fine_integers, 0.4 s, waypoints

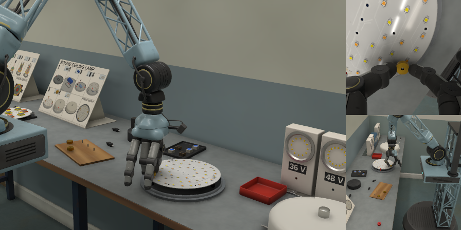R 457 -225 61, 0 0 -100, -96 -28 0, 19, tips 0 -23 176, 30 95 176, 0 19 178, -30 95 176. Camera -481 -1001 570, 77 58 -27, 61 -80 2
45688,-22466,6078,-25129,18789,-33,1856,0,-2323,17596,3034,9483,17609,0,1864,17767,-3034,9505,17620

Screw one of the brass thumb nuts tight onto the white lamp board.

45628,-22557,6535,-28870,12253,-34,2187,0,-2495,17600,3034,9472,17611,0,2083,17754,-3034,9494,17628
